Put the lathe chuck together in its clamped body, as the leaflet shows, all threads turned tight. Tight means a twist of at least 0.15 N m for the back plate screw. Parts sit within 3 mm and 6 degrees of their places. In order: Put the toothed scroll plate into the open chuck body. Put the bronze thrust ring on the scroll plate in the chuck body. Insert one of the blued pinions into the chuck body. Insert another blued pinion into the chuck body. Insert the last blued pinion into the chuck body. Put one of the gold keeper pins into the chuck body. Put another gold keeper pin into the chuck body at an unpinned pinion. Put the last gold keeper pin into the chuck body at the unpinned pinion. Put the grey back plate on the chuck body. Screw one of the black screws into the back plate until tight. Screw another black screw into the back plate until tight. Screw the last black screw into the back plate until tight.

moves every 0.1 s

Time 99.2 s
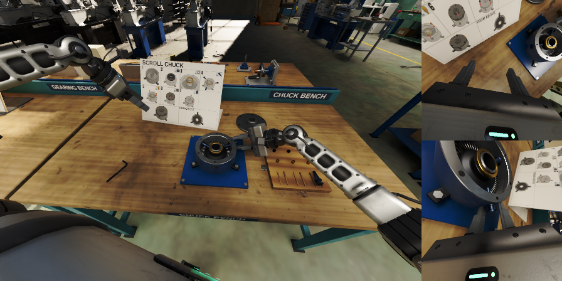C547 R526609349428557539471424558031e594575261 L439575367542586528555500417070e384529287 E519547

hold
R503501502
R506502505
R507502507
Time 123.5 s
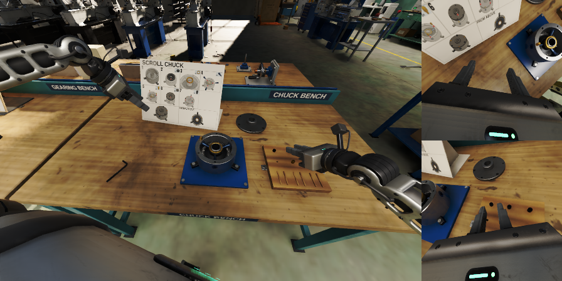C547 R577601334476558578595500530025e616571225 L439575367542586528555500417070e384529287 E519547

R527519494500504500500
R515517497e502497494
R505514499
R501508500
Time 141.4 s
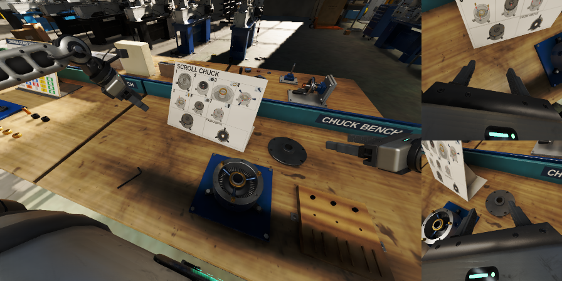C547 R586574311474558577595500532069e624547200 L435577360542586528556500417070e380531279 E519547

hold
hold
hold
hold
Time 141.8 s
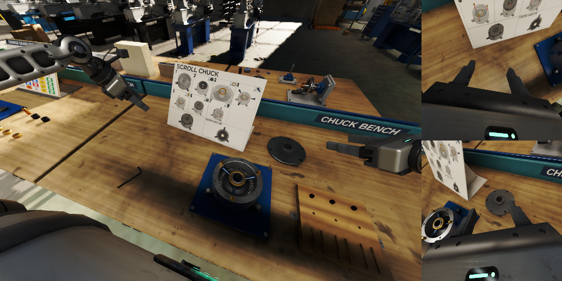C547 R586569315476557578595500530069e621542204 L436571368542586527554500416070e379526289 E519547

R499506507495498498500
R497514516488496496460
R496521525482494493460
R495525530478492491460
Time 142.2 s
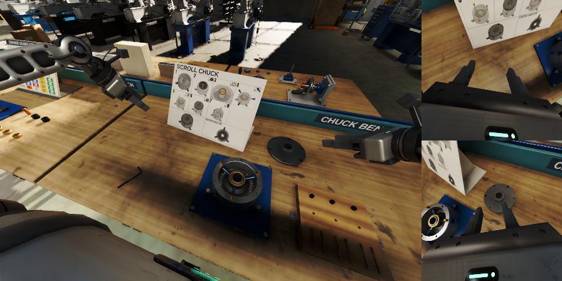C547 R585574322475571566594500535029e620551218 L436571368542586527554500416070e379526289 E519547

R493528534475491489471
R493529534474491487500
R494530533475491486500
R496531531477492486500
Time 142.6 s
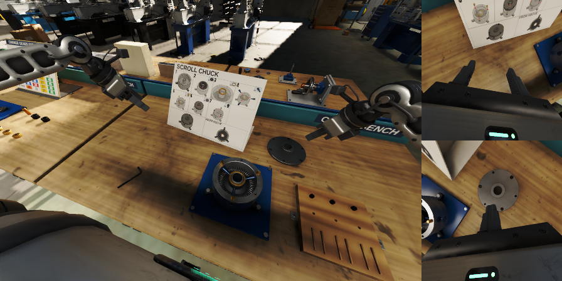C547 R583587337483593531588500548000e609553251 L436571368542587527554500416070e379526289 E519547

R497532527480493487500
R498533523483494489500
R499532517488495491500
R500531511493497493500
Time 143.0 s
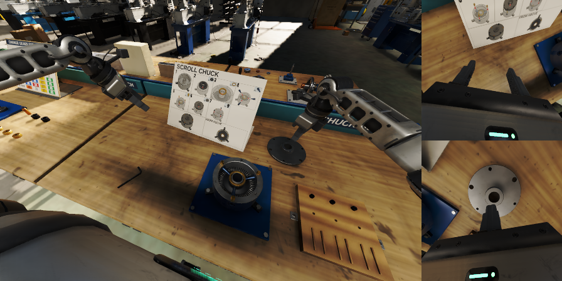C547 R582601347496600504582501557000e590548273 L436571368542587527554500416070e379526289 E519547

R501527506496499496500
R501520502
R500512501
R500506500
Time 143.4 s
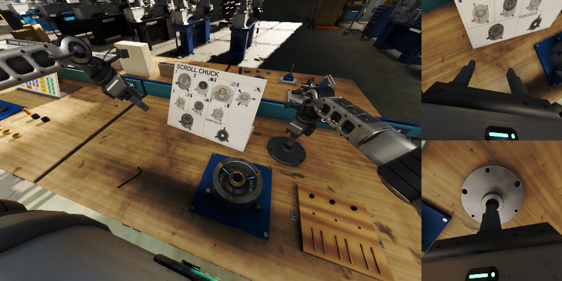C547 R582609349500600500582500558000e584549277 L436571368542586527554500416070e379526289 E519547

hold
hold
hold
R500501500
R501503501
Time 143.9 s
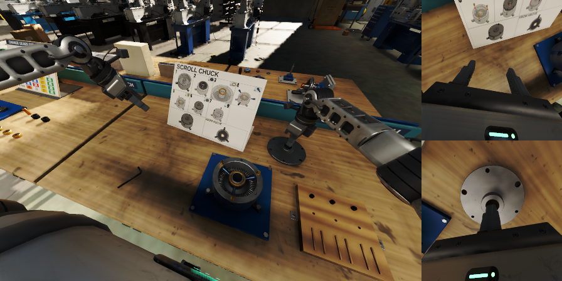C547 R582610349500600500582500557000e584550277 L436571368542586527554500416070e379526289 E519547

R501505501
R501506500
R500506500
R500506500
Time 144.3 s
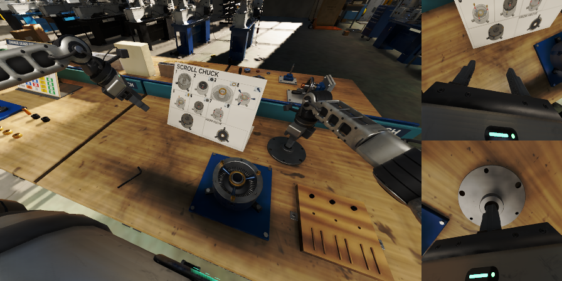C547 R582612349500600500582500557000e583550277 L436571368542586527554500416070e379526289 E519547

R500506500
R501506500
R500505500
R500505500
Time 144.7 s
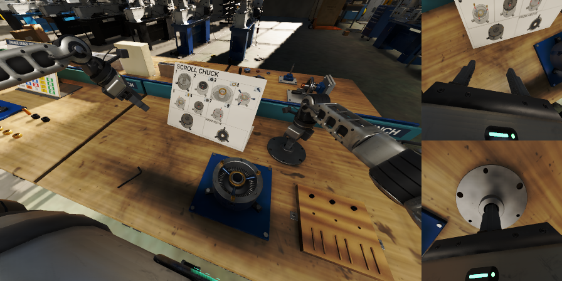C547 R582615349500600500582500557000e582551277 L436571368542586527554500416070e379526289 E519547

R500505500
R500506500
R500506501
R500505501
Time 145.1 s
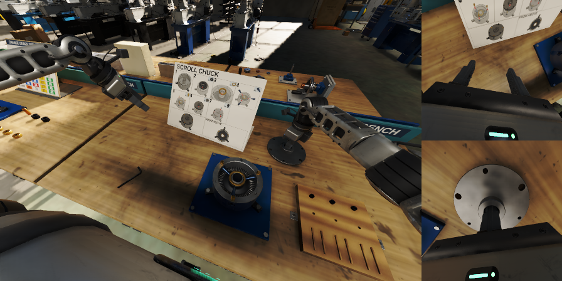C547 R582618349500600500582500557000e581552278 L436571368542586527554500416070e379526289 E519547

R500505500
hold
hold
hold
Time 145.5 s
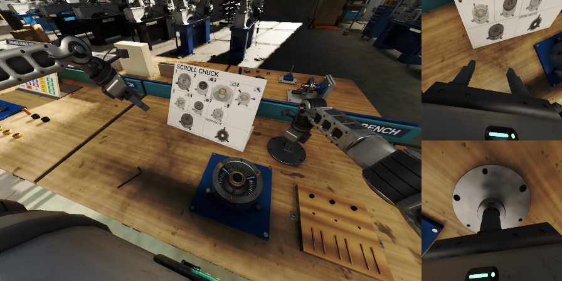C547 R582619349500600500582500557000e580552278 L436571368542586527554500416070e379526289 E519547

R500499500500500500525
R500498500
hold
hold
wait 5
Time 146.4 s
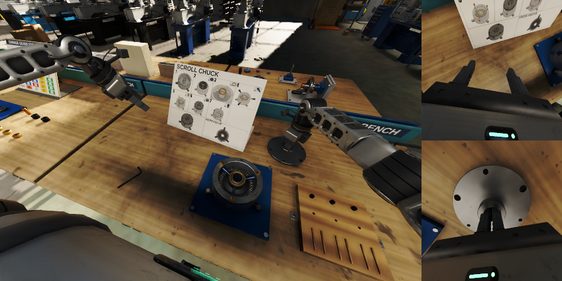C547 R582619349500600500582500558005e580552278 L436571368542586527554500416070e379526289 E519547

R501493500
R501486500
R500479500
R497473501
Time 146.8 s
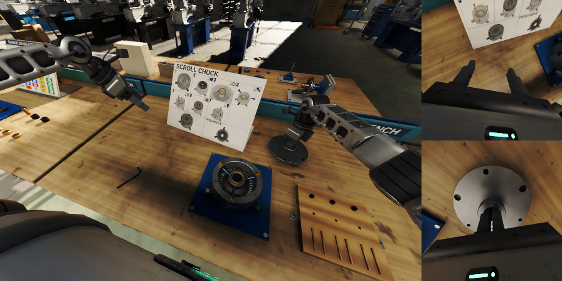C547 R582620344500600500580500559005e583557273 L435576360541587528556500417070e380531280 E519547

R493467498501502500500
R489464494500504500500
R480463487500507500500
R472465482500510500500
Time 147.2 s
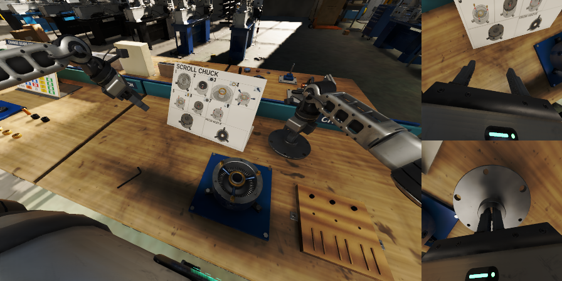C547 R576602344500600500587500550005e588549274 L436571368542587527554500416070e379525289 E519547

R468469478501512500500
R466474476501513500500
R465479476500513500500e503507495
R465481477500513501500e501503498
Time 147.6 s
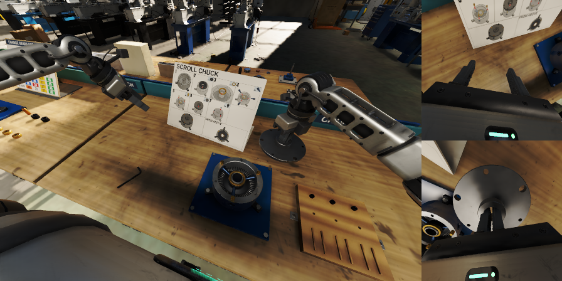C547 R561593335501600500595499532005e592551271 L436571368542587527554500416070e379526289 E519547

R465483476500513501500e503494500
R465485476500513500500e504487502
R465486476500513500500e502485504
R464486476500513501500e500483506
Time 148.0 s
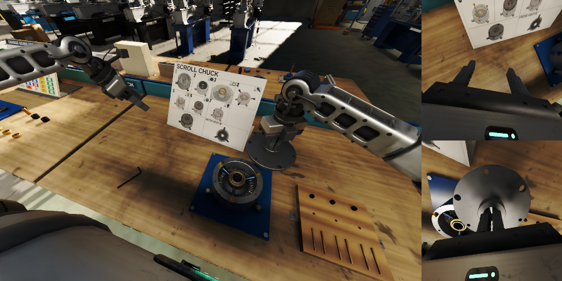C547 R546589325501600500599499512005e593547271 L436571368542587527554500416070e379525289 E519547

R464488476500513501500e497485507
R464489476500513500500e492492508
R464490476500513500500e491490509
R466492477500513501500e489490510
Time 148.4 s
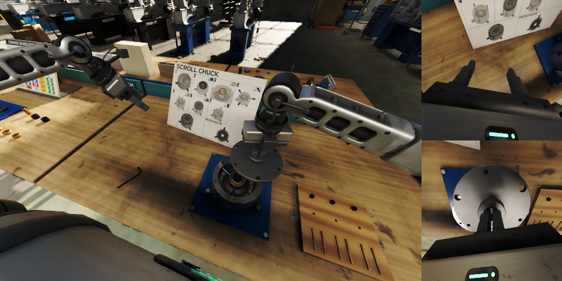C547 R531587314501600500600499491005e591543274 L436571368542587527554500416070e379525289 E519547

R470494479500512501500
R473496481500510500500
R478502484499508500500
R484506489500505500500
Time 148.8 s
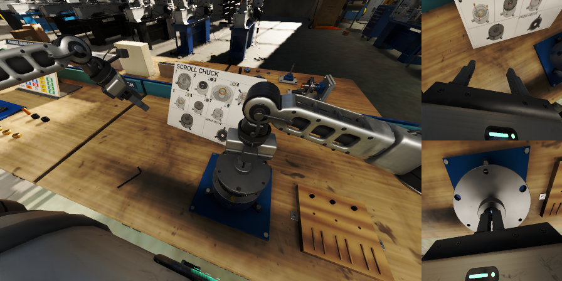C547 R520589307501600500597499477005e586544277 L436571368542586527554500416070e379526289 E519547

R491507494500503500500
R497505498
hold
R500496500
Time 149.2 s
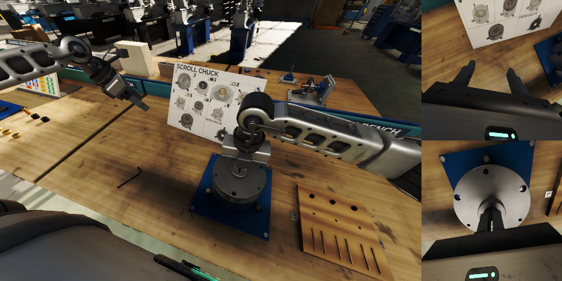C547 R519592306501600500597499475005e584546278 L436571368542586527554500416070e379525289 E519547

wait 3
R500495499
R500497499
R499499499501500501500
R499500499
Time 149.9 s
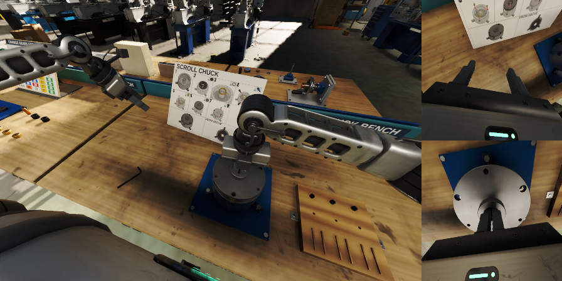C547 R519593306500600501597500475005e584547277 L436571368542587527554500416070e379525289 E519547

R500501499
R500501499
R500500500
R500500500
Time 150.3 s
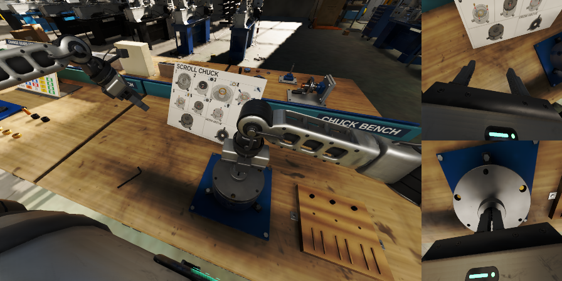C547 R519596306500600501597500475005e585548277 L436571368542587527554500416070e379525289 E519547

R500500500
R500500499
R499500499
R499500499
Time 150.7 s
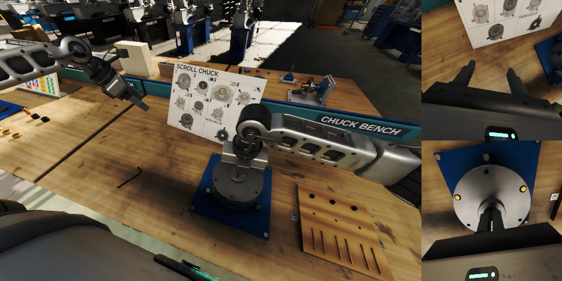C547 R519598306500600501597500475005e584549276 L436571368542586527554500416070e379526289 E519547

R500501500
R500503500
hold
hold
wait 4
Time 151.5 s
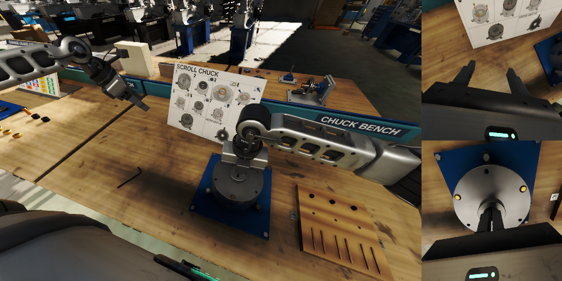C547 R519598306500600501597500475005e584549277 L436571368542586527554500416070e379526289 E519547

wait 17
R500502500
R500500500500500500495
hold
hold
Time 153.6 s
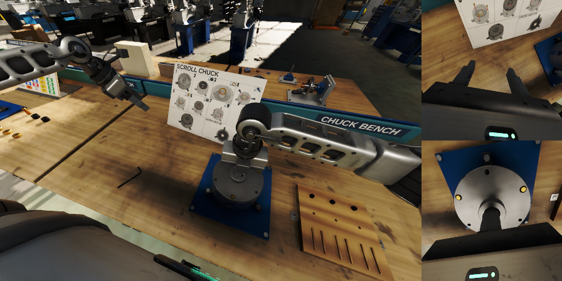C547 R519598307500600501597500475000e585549277 L436571368542586527554500416070e379526289 E519547

hold
R501500499
R500491500
R500482500
R503480499500498500500
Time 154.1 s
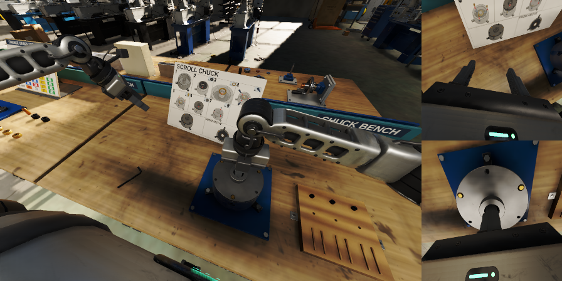C547 R519594306500600501597501475000e585547277 L436571368542586527554500416070e379526289 E519547

R507484499500494500500
R516490498500487500500
R524495497500479500525
R532500495499473500500
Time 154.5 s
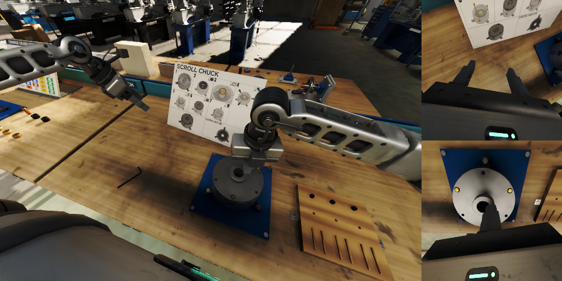C547 R525589305500600501600501495011e591544274 L436571368542586527554500416070e380526289 E519547

R536503494499470500500
R538505494500468500500
R538506495500468500500
R538507495500468499500
